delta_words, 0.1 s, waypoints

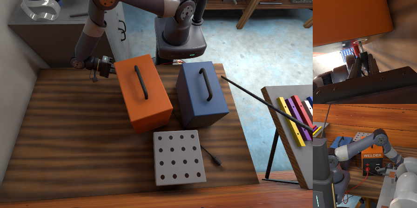R -162 653 481, 92 39 -1, -39 91 -15, 20. Base. Camera 732, 3 91 40, 100 -3 0

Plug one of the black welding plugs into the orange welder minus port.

R right 2 near 4 tipaway 0 close 20 B500500500
